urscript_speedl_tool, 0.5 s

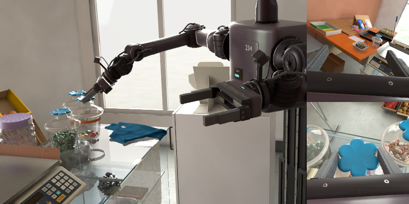R -311 463 1830, -79 61 -1, -1 -1 100, 73. L 74 262 890, -95 7 -31, -32 -13 94, 110. Base. Camera 638, -2 26 96, 100 6 0

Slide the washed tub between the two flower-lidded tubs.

speedl(in_tool([0.048, -0.023, 0.049, 0.00, 0.00, 0.00]), a=5) # right
rq_move(104) # right
speedl(in_tool([0.000, 0.000, 0.001, 0.00, 0.00, 0.00]), a=5) # left
rq_move(0) # left
set_base([0.000, 0.000, 0.000])
